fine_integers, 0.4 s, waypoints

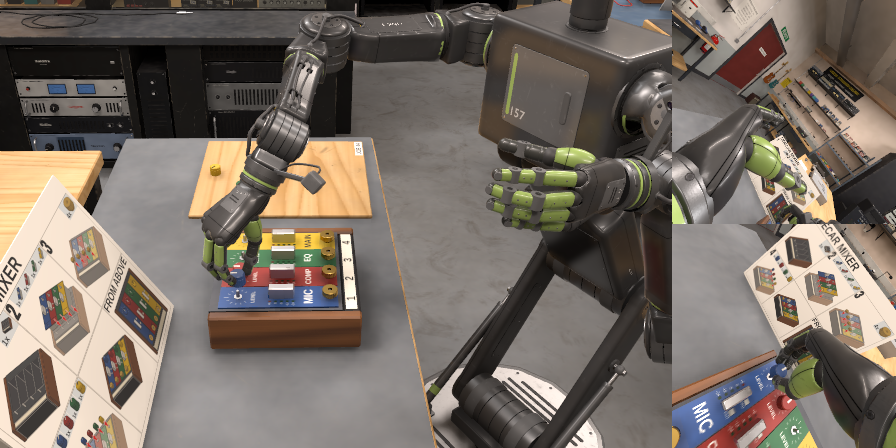R 655 -73 127, 0 1 -100, 100 9 0, 16, tips 15 31 124, 24 62 125, 6 61 125, -10 43 56, -22 42 51. L 469 256 419, 63 -77 9, -76 -64 -13, 96, tips 15 12 123, 21 -106 124, 4 -106 125, -13 -107 122, -28 -104 102. Base. Camera 1007 710 782, -47 -69 -55, -83 56 2
65467,-7285,12710,-21181,-23092,-34,1591,1549,3098,12441,2359,6235,12481,554,6144,12519,-1006,4267,5585,-2193,4193,5081,46939,25642,41885,15831,-8845,18500,9600,1501,1198,12309,2111,-10566,12423,398,-10620,12530,-1256,-10690,12154,-2815,-10437,10222,0,0,0

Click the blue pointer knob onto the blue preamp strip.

65444,-7445,12694,-21184,-23095,-28,131,1636,4476,12040,2293,5726,12372,539,5282,12153,-1055,4221,5642,-2155,4193,5079,46919,25597,41896,15823,-8857,18515,9600,1500,1195,12310,2112,-10562,12425,398,-10616,12531,-1257,-10692,12153,-2816,-10435,10223,1,-11,-1
